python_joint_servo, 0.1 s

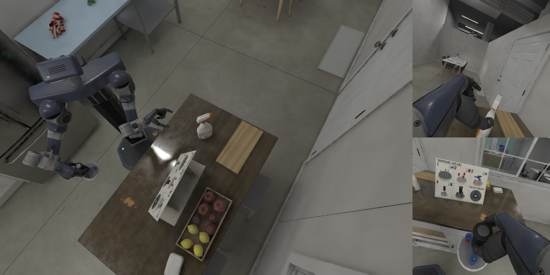R joints 53 58 -31 110 81 -109 24, 420 -211 233, -15 39 -91, 94 34 -1, 28, tips 15 25 124, 24 68 125, 6 68 126, -10 43 56, -22 42 50. L joints -24 45 12 106 -105 -98 90, 429 360 333, 50 77 -41, 70 -63 -33, 47, tips 15 -4 125, 15 -89 126, 6 -44 74, -10 -40 66, -21 -40 59. Torso joints 619. Base. Camera 1082 336 1425, -37 13 -92, 46 89 -6
right.servo_j([0.928, 1.015, -0.548, 1.924, 1.406, -1.895, 0.411])
right.gripper.move(0.028)
right.move_thumb(0.015, 0.025, 0.124)
right.move_index(0.024, 0.068, 0.125)
right.move_middle(0.006, 0.068, 0.126)
right.move_ring(-0.010, 0.043, 0.056)
right.move_little(-0.022, 0.042, 0.050)
left.servo_j([-0.417, 0.786, 0.208, 1.856, -1.832, -1.703, 1.571])
left.gripper.move(0.047)
left.move_thumb(0.015, -0.004, 0.125)
left.move_index(0.015, -0.089, 0.126)
left.move_middle(0.006, -0.044, 0.074)
left.move_ring(-0.010, -0.040, 0.066)
left.move_little(-0.021, -0.040, 0.059)
torso.move(0.619)
base.move(0.000, 0.000, 0.000)

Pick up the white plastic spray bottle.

right.servo_j([0.929, 1.016, -0.546, 1.923, 1.407, -1.895, 0.410])
right.gripper.move(0.013)
right.move_thumb(0.019, 0.066, 0.106)
right.move_index(0.021, 0.045, 0.117)
right.move_middle(0.005, 0.048, 0.117)
left.servo_j([-0.324, 0.550, 0.222, 1.849, -1.757, -1.610, 1.984])
left.move_middle(0.006, -0.044, 0.075)
